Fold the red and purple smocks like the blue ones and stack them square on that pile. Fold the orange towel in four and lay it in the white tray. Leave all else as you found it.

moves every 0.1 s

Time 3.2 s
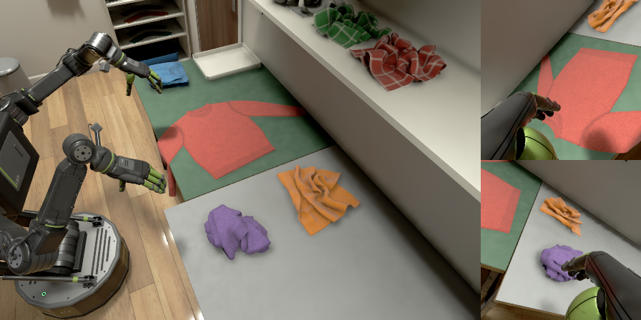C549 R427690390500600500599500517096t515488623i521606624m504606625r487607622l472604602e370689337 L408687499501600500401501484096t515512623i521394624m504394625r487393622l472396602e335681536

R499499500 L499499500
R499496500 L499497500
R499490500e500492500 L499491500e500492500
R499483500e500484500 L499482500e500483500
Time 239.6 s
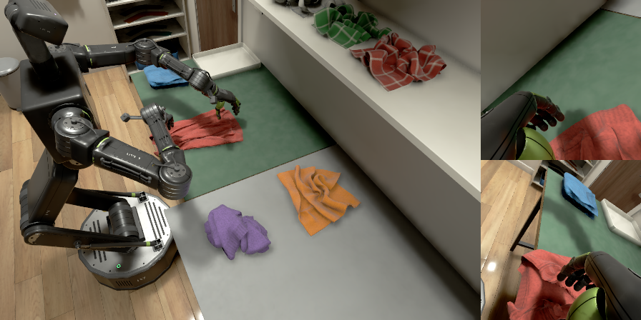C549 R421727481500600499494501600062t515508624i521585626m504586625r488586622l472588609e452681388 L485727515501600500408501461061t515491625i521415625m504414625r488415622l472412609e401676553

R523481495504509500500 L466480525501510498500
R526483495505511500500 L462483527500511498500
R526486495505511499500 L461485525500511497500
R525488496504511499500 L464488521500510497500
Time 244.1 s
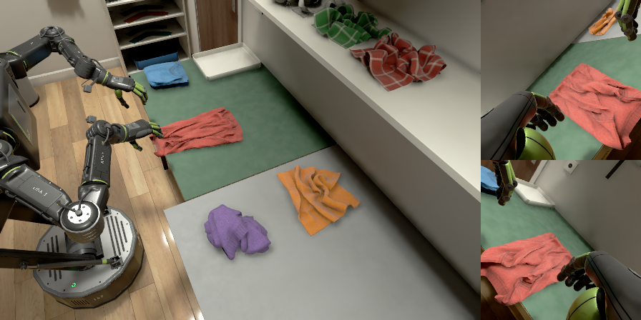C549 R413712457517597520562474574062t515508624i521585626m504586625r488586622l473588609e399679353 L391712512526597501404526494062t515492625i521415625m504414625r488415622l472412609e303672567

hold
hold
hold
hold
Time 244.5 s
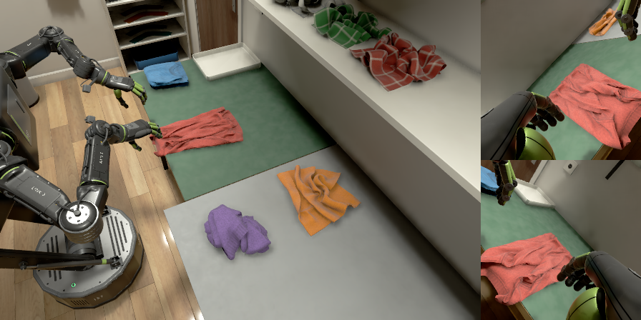C549 R413711457517597520562474574062t515508624i521585626m504586625r488586622l473588609e399679353 L391712512526597501404526494062t515492625i521415625m504414625r488415622l472412609e303672567

B501500500
B507500500
B519500500
B531500500
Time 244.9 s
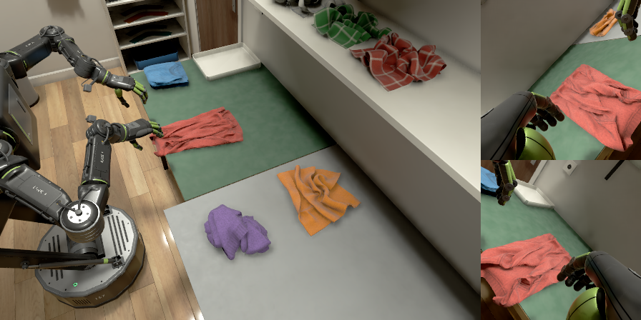C549 R415711458517596520562473574062t515508624i521585626m504586625r488586622l473588609e402679354 L392711513527596502404527494062t515492625i521415625m504414625r488415622l472412609e306672569

B541500501
B548500501
B551500501
B551500500
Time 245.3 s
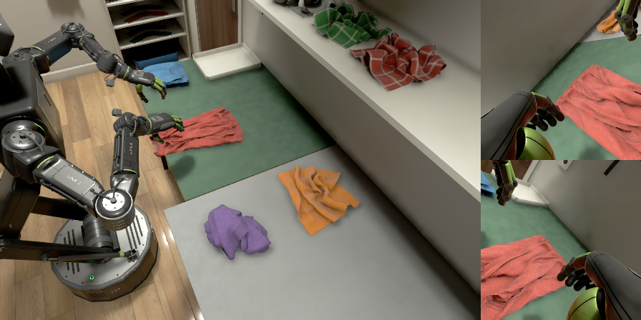C549 R435712468516597520562474574062t515508624i521585626m504586625r488586622l473588609e421679363 L412712522526597501404526494062t515492625i521415625m504414625r488415622l472412609e324672577

B548500500
B541500500
B532500501
B522500501
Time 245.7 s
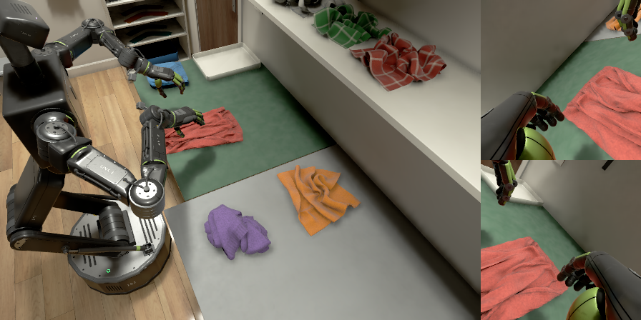C549 R452712476516597520562474574062t515508624i521585626m504586625r488586622l473588609e437679371 L429712530526597501404526494062t515492625i521415625m504414625r488415622l472412609e340672585

B510500500
hold
hold
hold
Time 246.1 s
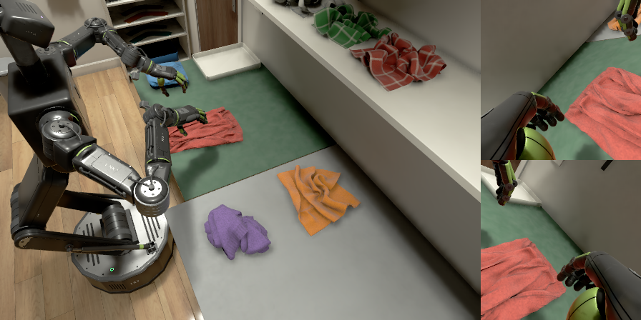C549 R453711476517596520562474574062t515508624i521585626m504586625r488586622l473588609e440679372 L430711531526596502404526494062t515492625i521415625m504414625r488415622l472412609e343672586

hold
hold
hold
hold
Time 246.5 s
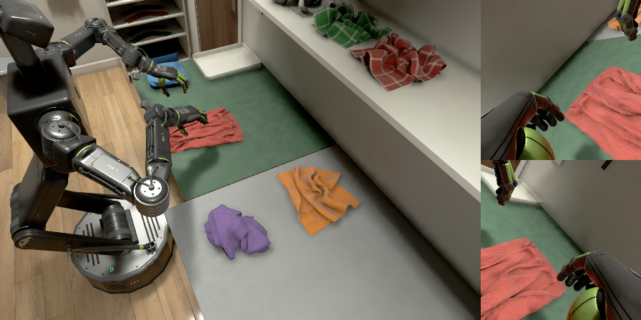C549 R454712477516597520562474574062t515508624i521585626m504586625r488586622l473588609e440679372 L431712531526597501404526494062t515492625i521415625m504414625r488415622l472412609e343672586

hold
hold
R507501503499502500500t500505500i500496500m500496500r500496500l500497500
R516504507499504501500t500507500i500497500m500498500l500496500
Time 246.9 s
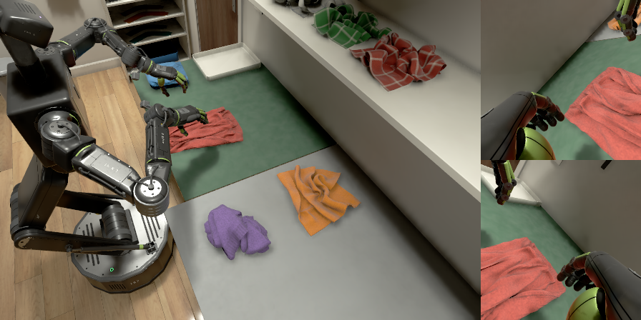C549 R455712477517597519563474573061t515509624i521584626m504585625r488585622l473587610e440679373 L431711531526597502404526494062t515492625i521415625m504414625r488415622l472412609e343672586

R524507511498506502500t500504500i500497500m500497500
R530509513497509503500t500508500i500496500m500497500
R531511514497510503500t499500500i500499500m501500500
R529512513497510502500t500498500m500499500
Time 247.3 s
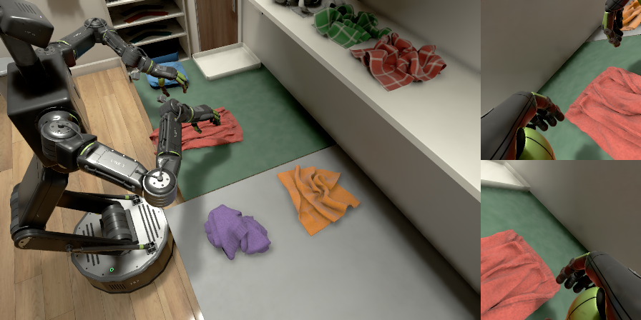C549 R468716482514598514572480566049t515516624i521580626m504581625r488582622l473584609e444681382 L431712531526597501404526494062t515492625i521415625m504414625r488415622l472412609e343672586

R528513511498510502500t500496500
R526514510498511503500t500498500e506503524
R525514510498511503500e506502525
R523514510498511502500
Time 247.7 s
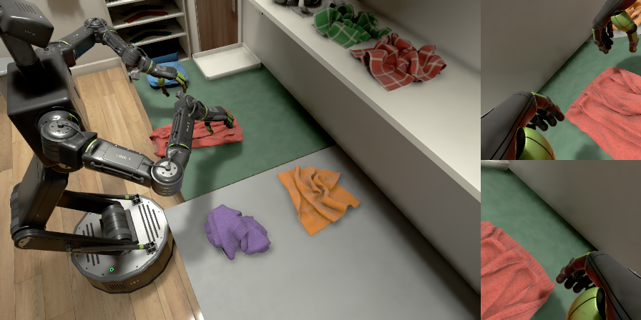C549 R480723487511599508583487554053t515513624i521581626m504581625r488582622l473584609e447683393 L431711531526597501404526494062t515492625i521415625m504414625r488415622l472412609e343672586

R521516508498511503500
R519516508498512503500
R518517507498512503500
R516519506498512503500
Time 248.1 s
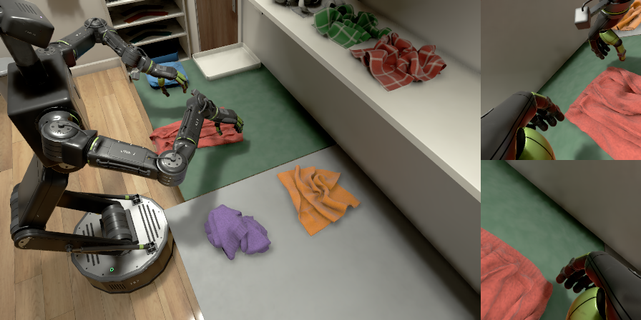C549 R489731491506600503592493539053t515513624i521581626m504581625r488582622l473584609e448686404 L431711531526597501404526494062t515492625i521415625m504414625r488415622l472412609e343672586

R513518505499511503500
R510516503499510502500
R507512502500508501500
R504508501500505501500
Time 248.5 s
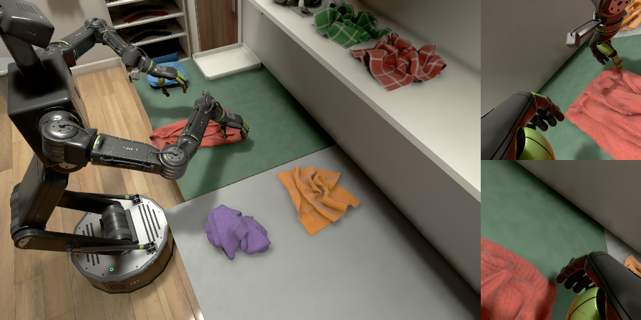C549 R494738493503600501597497525053t515513624i521581626m504581625r488582622l473584609e447689411 L431712531526597501404526494062t515492625i521415625m504414625r488415622l472412609e343672586

R501504500500503501500
hold
hold
hold
R499501499500498500500
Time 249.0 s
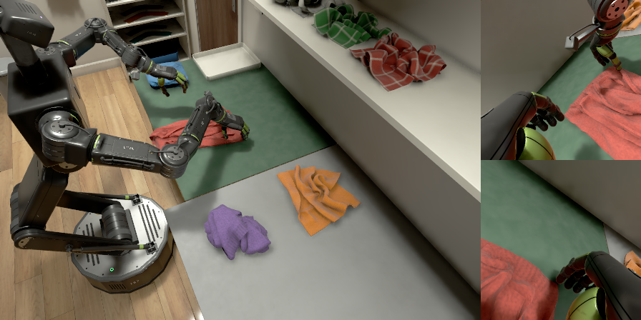C549 R494740493502600500597498522053t515513624i521581626m504581625r488582622l473584609e447690413 L431711531526597501404526494062t515492625i521415625m504414625r488415622l472412609e343672586

R499504499500496500500
R497507498500495500500
R496509497500494500500
R497509497500494499500e499502494
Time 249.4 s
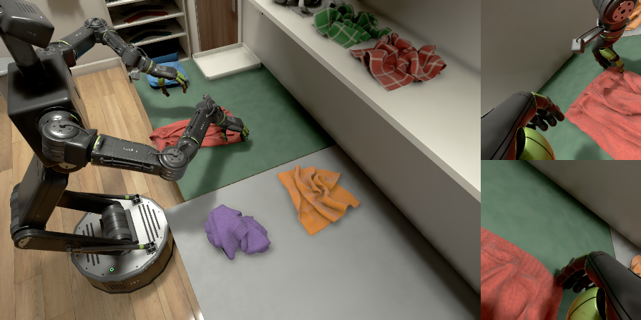C549 R493743493501600500596499530053t515513624i521581626m504581625r488582622l473584609e446691411 L431712531526597501404526494062t515492625i521415625m504414625r488415622l472412609e343672586

R497507498500495500500e500499496
R497505499500496500500
R498503499501497500500
hold
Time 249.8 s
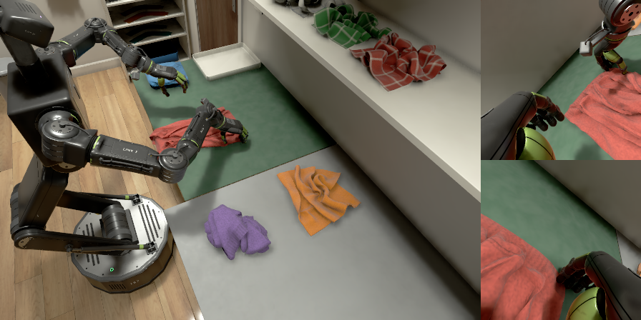C549 R492745492502600501593498536053t515513624i521581626m504581625r488582622l473584609e446691409 L431711531526597501404526494062t515492625i521415625m504414625r488415622l472412609e343672586

R499502498
Rt500499500
hold
Rt500504500i500495500m500495500r500495500l500496500
Rt500505500
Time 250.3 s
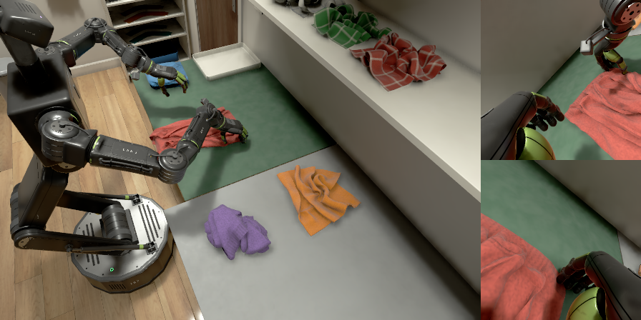C549 R492745492501600501593498536050t515514624i521579626m504579625r488579622l473582610e446691409 L431711531526597501404526494062t515492625i521415625m504414625r488415622l472412609e343672586

Ri500495500m500495500r500495500l500496500
Ri500494500m500495500r500495500l500496500
Rt500505500i500494500m500495500r500494500
Ri500494500m500495500r500494500l500496500
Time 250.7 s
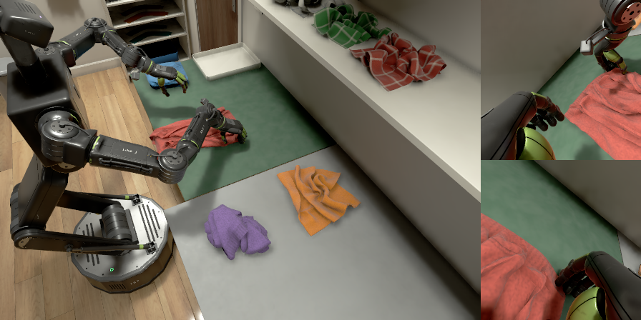C549 R492745492501600501593498536044t515515625i521575626m504572625r488572622l473577609e446691409 L431711531526597501404526494062t515492625i521415625m504414625r488415622l472412609e343672586

Rt500501500i500493499m500495500r500494500l500496500
Ri500493499m500495500r500494500l500496500
Ri500493500m500495500r500494500l500496500
Rm500495500r500494500l500496500
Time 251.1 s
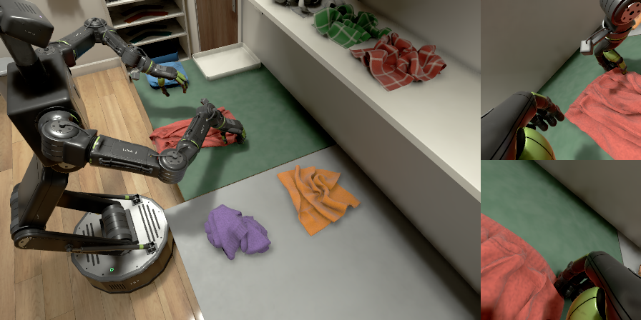C549 R492745492501600501593498536038t515514624i521568626m504566625r488565622l473572609e446691409 L431711531526597501404526494062t515492625i521415625m504414625r488415622l472412609e343672586

Ri500495500m500495500r500494500l500496500
Ri500493499m500495500r500494500l500495500
Ri500492499m500495500r500494500l500495500
Rt500501500m500495500r500494500l500495500
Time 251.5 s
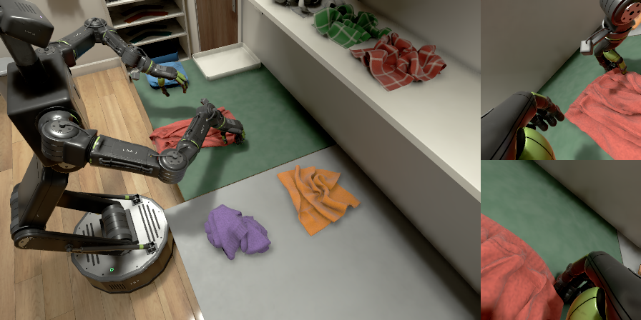C549 R492745493502600501593498536032t515514625i521563626m504560625r488557622l473566609e446691409 L431711531526597501404526494062t515492625i521415625m504414625r488415622l472412609e343672586

Ri500494500m500495500r500494499l500495500
Ri500494500m500495500r500494499l500495500
Ri500493500m500495500r500494500l500495500
Ri499495499m500495500l500494500
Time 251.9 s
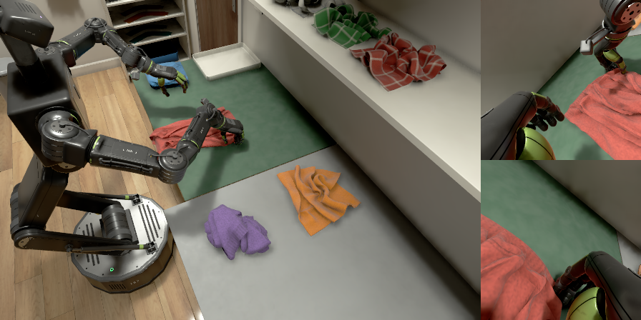C549 R493745493502600502593498536027t515514625i522560627m504554625r488550622l473560610e446691409 L431711531526597501404526494062t515492625i521415625m504414625r488415622l472412609e343672586

Ri499497499m500495500r500496500l500494500
Rm500494500l500494500
Rt500507500i500496499m500499500r500499500l500493500
Rt501518498i500490497m500498498l500494500
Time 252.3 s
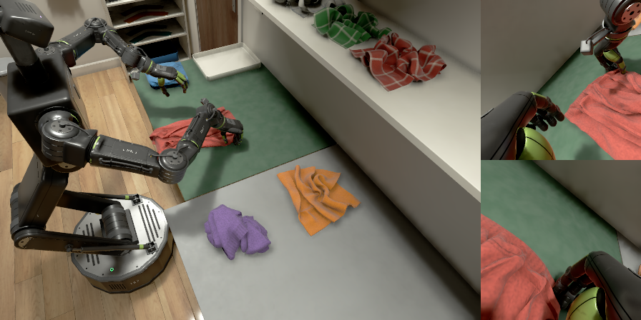C549 R493745493502600502593497536022t515517625i521559626m504549626r488547622l472552610e446691409 L431711531526597501404526494062t515492625i521415625m504414625r488415622l472412609e343672586

Rt502527495i499484495m501496497
Rt502530491i499481493m501492496
Rt502522493m501493498
Ri499488496m500493498
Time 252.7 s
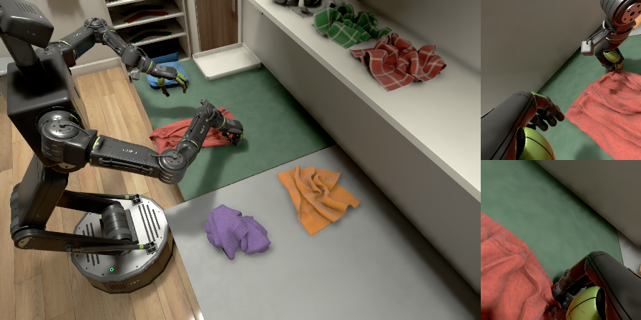C549 R492745492502600501593498536000t516533623i522548624m505546624r488547622l473549610e446691409 L431711531526597501404526494062t515492625i521415625m504414625r488415622l472412609e343672586

Rt502520493
Rt501521493i497487495
Rt502523492i496487494
Ri497486494
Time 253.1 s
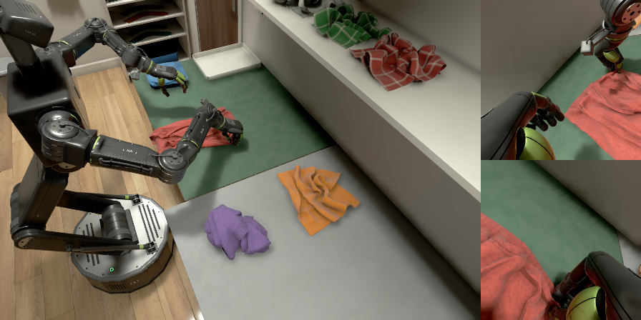C549 R492745492502600501593498536000t515533623i521548625m503546625r488547622l473549610e446691409 L431711531526597501404526494062t515492625i521415625m504414625r488415622l472412609e343672586

hold
hold
Rt502524491
R499501499499500500500
R499497499498500499500
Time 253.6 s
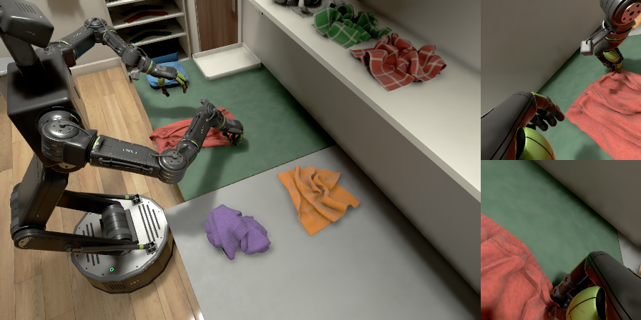C549 R492745492502600501593498536000t516532624i522546624m503546625r488547622l473549610e446691409 L431711531526597501404526494062t515492625i521415625m504414625r488415622l472412609e343672586

R499493500496500499500
R499488502495500498500
R499484503493500498500
R498485504492500498500
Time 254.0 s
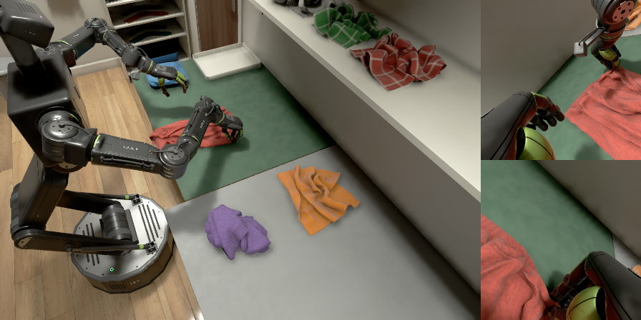C549 R492741493504600493593499536000t515532624i522546624m503546625r488547622l473549610e447688412 L431712531526597501404526494062t515492625i521415625m504414625r488415622l472412609e343672586

R498487505493500497500
R496490508493500496500
R495491510492500496500
R494492513492499497500
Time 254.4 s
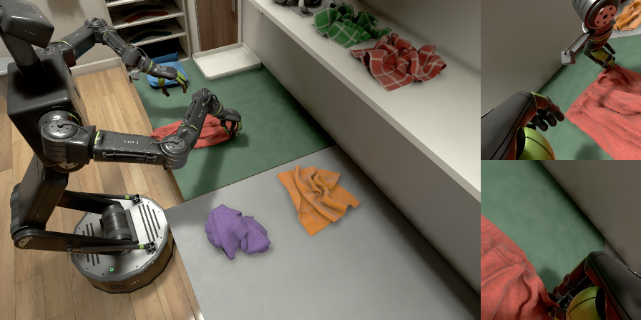C549 R491737496509598481593498536000t515532624i522546624m503546625r488547622l473549610e447685420 L431711531526597501404526494062t515492625i521415625m504414625r488415622l472412609e343672586

R493492514492499497500
R493494514492499496500
R493497514492499496500
R493499514493500497500
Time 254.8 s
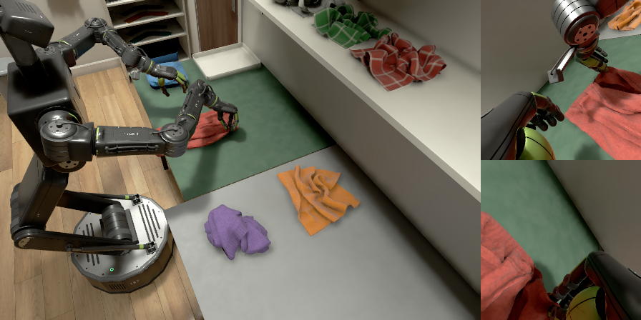C549 R489735502514594470593498538000t515532624i522546624m503546625r488547622l473549610e445683431 L431711531526597501404526494062t515492625i521415625m504414625r488415622l472412609e343672586

R494500512494500497500
R494503511494499497500
R494505511494499497500
R494507511494499497500
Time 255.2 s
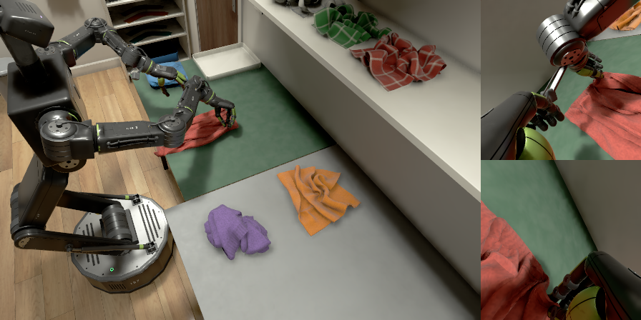C549 R486736508518590461592498539000t515532624i522546624m503546625r488547622l473549610e442683441 L431711531526597501404526494062t515492625i521415625m504414625r488415622l472412609e343672586

R495508511494499497500
R495509510495500497500
R496508508496500498500
R497506505497500499500
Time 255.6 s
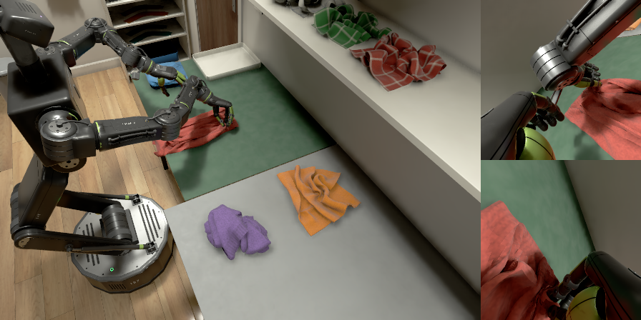C549 R485740512522586453592498539000t515533623i522546624m503546625r488547622l473549610e437685450 L431712531526597501404526494062t515492625i521415625m504414625r488415622l472412609e343672586

R497504503498499499500
R498502501t503524491
hold
hold
hold
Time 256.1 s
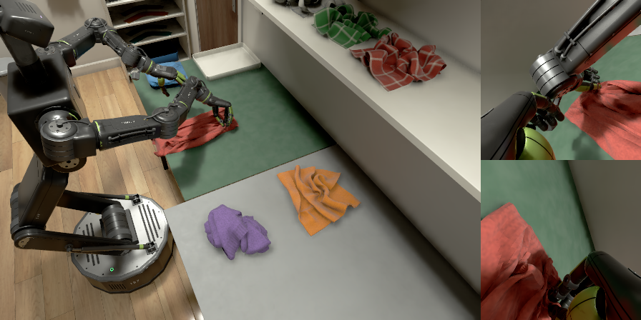C549 R484742513523585452592498540000t514533623i522546624m503546625r488547622l473549610e435685452 L431711531526597501404526494062t515492625i521415625m504414625r488415622l472412609e343672586

hold
hold
R500499497
hold
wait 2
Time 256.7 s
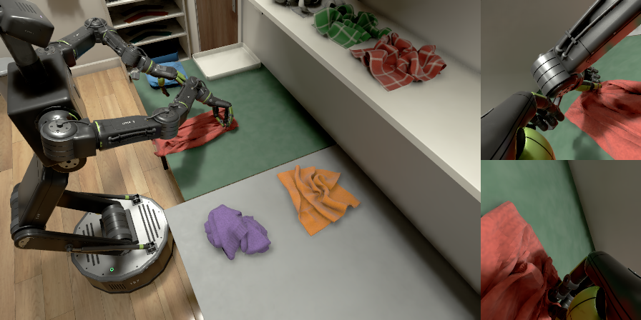C549 R484742513523585452592498540000t514533623i522546624m503546625r488547622l473549610e436686452 L431712531526597501404526494062t515492625i521415625m504414625r488415622l472412609e343672586

R500499497503500501500e504497497
R501499495506500502500
R503499492509501504500
R504499490511500506500
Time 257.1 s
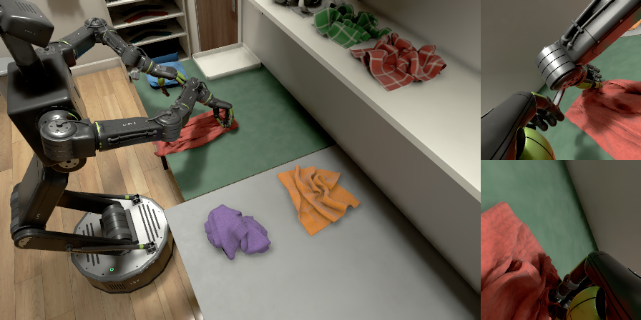C549 R485742512520589459592498539000t514533623i522546624m503546625r488547622l473549610e439685447 L431711531526597501404526494062t515492625i521415625m504414625r488415622l472412609e343672586

R504498490511500506500
R503498490512500505500
R503499490512500505500
R503500490512500506500
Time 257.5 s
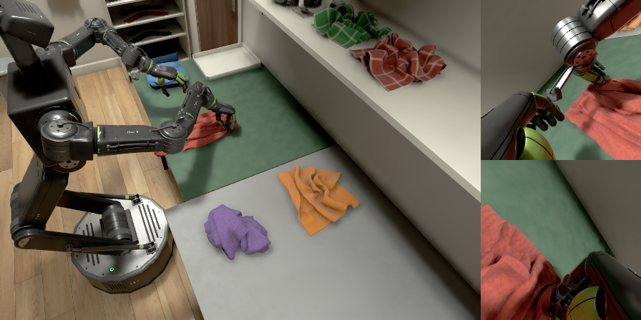C549 R486742508512596475592499539000t514534623i522546624m503546625r488547622l473549610e443687435 L431712531526597501404526494062t515492625i521415625m504414625r488415622l472412609e343672586

R503500491512500506500
R503501491512500505500
R502502492511500505500
R501503493509500504500
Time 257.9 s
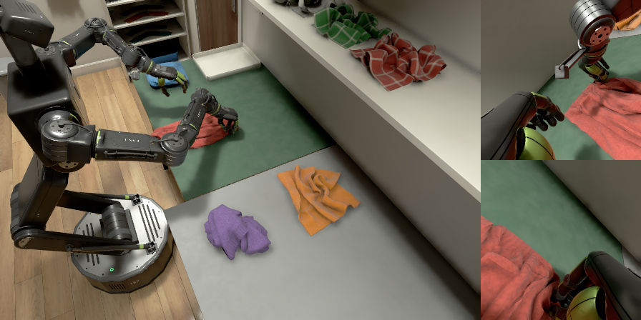C549 R487743506504600493592499539000t514534623i522546624m503546625r488547622l473549610e445690424 L431711531526597501404526494062t515492625i521415625m504414625r488415622l472412609e343672586

R501502494507500503500
R500501496504500503500
R500500497502500501500
R500499499501500500500
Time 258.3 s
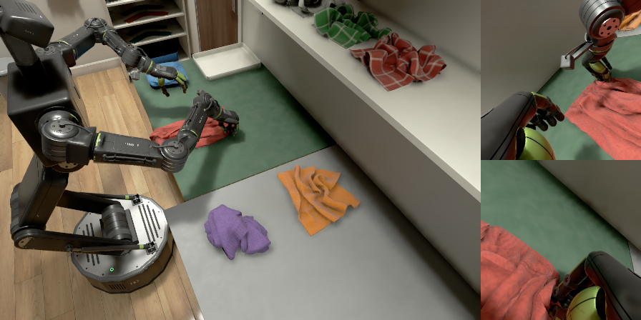C549 R488744505500600500592500539000t514534623i522546624m503546625r488547622l473549610e445691420 L431711531526597501404526494062t515492625i521415625m504414625r488415622l472412609e343672586

hold
hold
R500503498500500499500
R500506497501500498500e500501498
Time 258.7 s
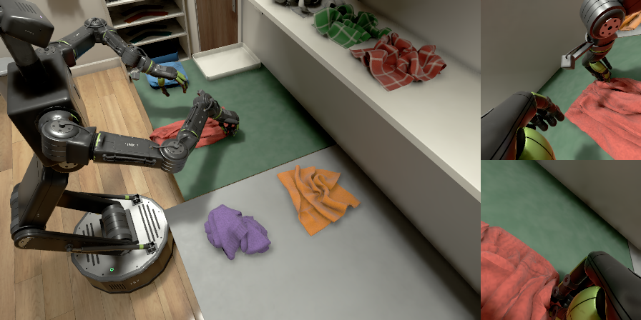C549 R488744505501600500592499539000t514534623i522546624m503546625r488547622l473549610e445691420 L431711531526597501404526494062t515492625i521415625m504414625r488415622l472412609e343672586

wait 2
R499502498
hold
Rt504523492i497489495
R501502498t503513496i498499499m501502499r499508501l498507501
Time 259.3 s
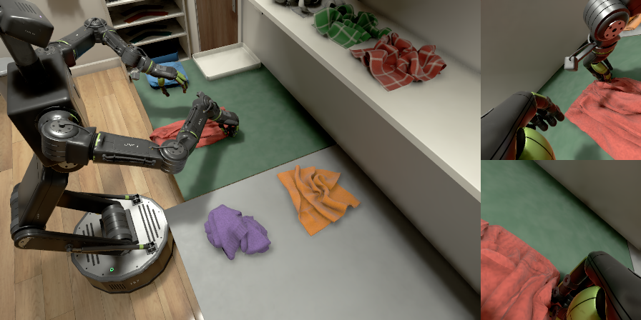C549 R488745504502600501592498539000t514534623i522545624m503546625r488547622l473549610e445691419 L431711531526597501404526494062t515492625i521415625m504414625r488415622l472412609e343672586

R502502499t502494500i501518502m500519501r497523502l497520502
R502501499t501480501i500534502m500529501r499528500l499528501
R503501499t502477501i500532501m500528500r500525499l502526499
R503501500t501478500i498528498m501517499r502514498
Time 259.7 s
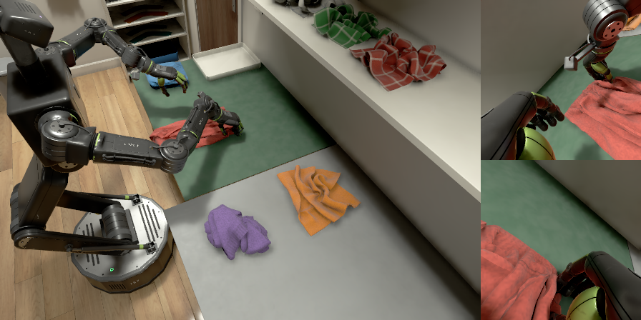C549 R489745504502600501592498539036t515521624i522572626m503573626r486575623l471576611e445691419 L431712531526597501404526494062t515492625i521415625m504414625r488415622l472412609e343672586

R501501500t501483499i498518496m501508499l502507498
R500500500t500486499i499508498
R500500500t500489500i501498501
R501500500t500497501m500499500r500497500l500497500
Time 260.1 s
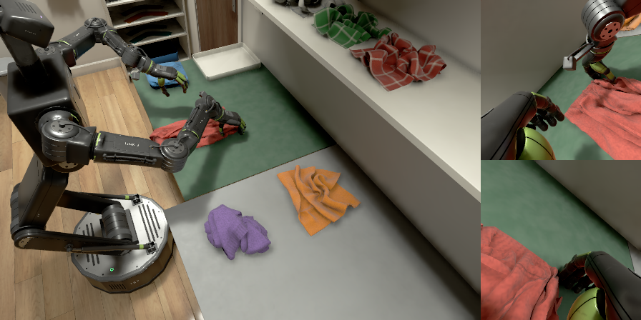C549 R490745505502600501592498539062t515507623i520587624m504581625r487581621l473583609e445691420 L431712531526597501404526494062t515492625i521415625m504414625r488415622l472412609e343672586

R502500500t500513501i500491502m500496500r500496500l500496500
R501500500t501525498i500489500m500494499
R502500500t502530496i500488499m500494499r500498500
R503500500t501521496i500490499m500493499r500495500l500495500
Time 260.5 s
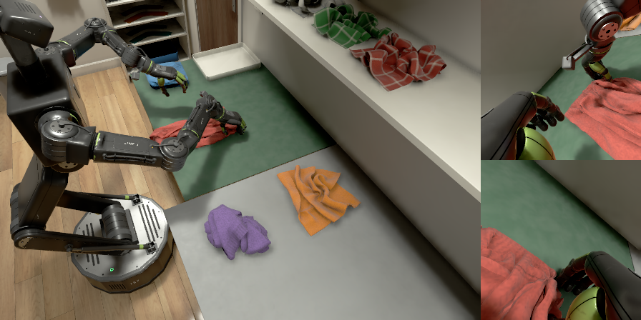C549 R491745505501600501592499539033t516527623i521574625m504575624r487578622l473579609e445691421 L431711531526597501404526494062t515492625i521415625m504414625r488415622l472412609e343672586

R503499500t500507499m500493500r500491500l500491500
R503498500t499498501m500494500r500491500l500491500
R502498500t499495502r500492500l500493500
R502499500t499495502m500497501r500495500l500495500
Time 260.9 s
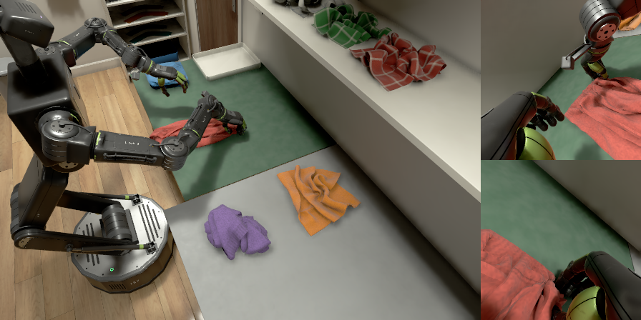C549 R492745506502600501592498539021t516532622i521568624m504568624r487568622l473570609e445691422 L431711531526597501404526494062t515492625i521415625m504414625r488415622l472412609e343672586

R502499500
Rt500497501i500500501r500498500l500497500
Rm500499500r500497500
Rl500498500
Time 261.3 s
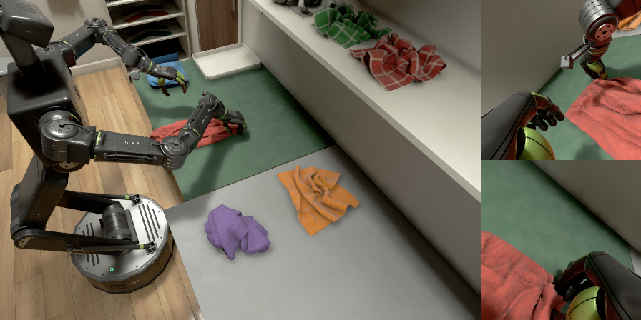C549 R493745506502600501592498539023t516529623i521568625m504566625r487564622l473565609e445691422 L431711531526597501404526494062t515492625i521415625m504414625r488415622l472412609e343672586

Rm500499500r500498500l500498500
R499498499t499498501 Lt500502500i500498500m500498500r500498500l500499500
R499490499t499493501i500504500m500505500r500506501l499505501 L499499498500500499500
R500479499t499485501i500513501m500515501r500513501l500514502 L499500496500500498500r500498500
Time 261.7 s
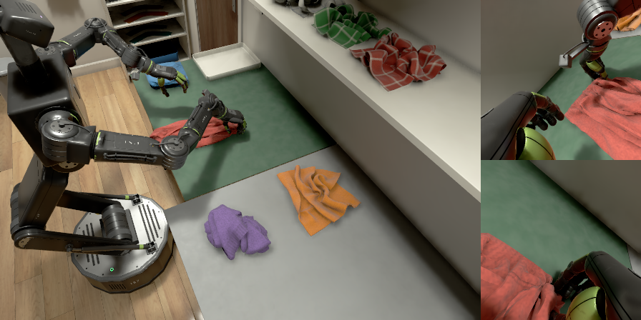C549 R493743506502600501592498539030t515525624i521571625m504568625r487565622l472567610e445690422 L431712531527596501404527494065t515493625i521413625m504413625r488413622l472411609e343672586

R500469499t500481500i500518500m500521500r500524500l500523500 L499501495501499496500
R498465498t500484500l500516499 L499501495501499496500
R492467494501498498500r500512499l501509498e506485489 L498501495500499496500
R484470489502495496500l500505499 L498501495500499496500
